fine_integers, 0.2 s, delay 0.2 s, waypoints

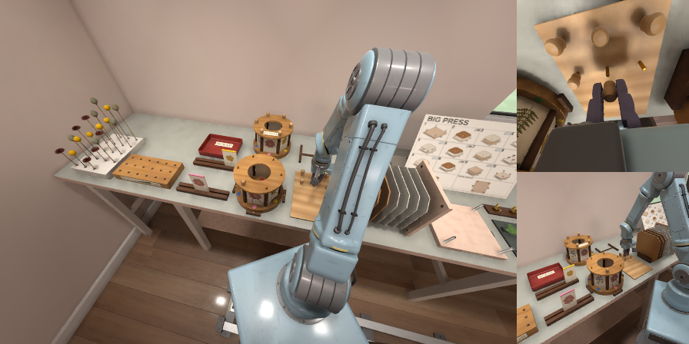R 401 -214 867, 1 0 -100, -49 -87 -1, 17. Base. Head -18 49. Camera 14 161 1457, 63 -20 -75, -31 -95 0
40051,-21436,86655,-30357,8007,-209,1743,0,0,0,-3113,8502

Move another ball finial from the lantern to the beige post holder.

40182,-21359,85384,-30356,8014,-208,0,-1,6,-2,-3119,8500
